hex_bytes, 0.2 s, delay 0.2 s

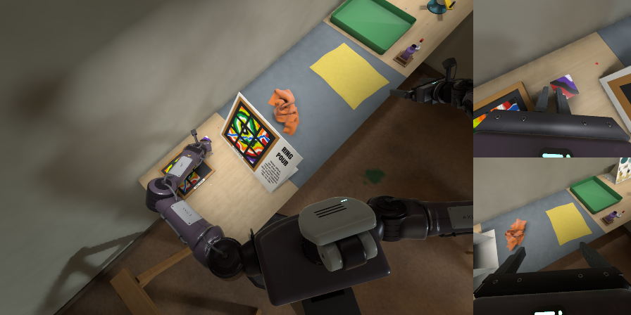R 590 809 536, -23 73 64, 94 -2 35, 110. L -249 1225 491, -13 83 54, 98 2 20, 14. Base. Camera 1251, -5 95 32, 100 5 0

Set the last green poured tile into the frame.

8008008008008008000007C27D27D8800800800DF3800800800
